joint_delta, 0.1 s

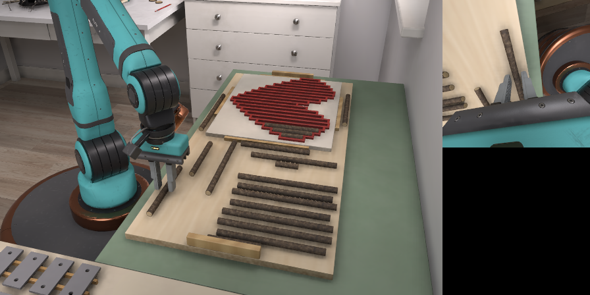R joints 59 -11 130 0 61 -129, 283 -376 36, 1 0 -100, -94 35 -1, 22. Camera 372 -1155 603, 4 85 -52, 100 -6 -2

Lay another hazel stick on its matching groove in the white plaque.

R501502503500495499500
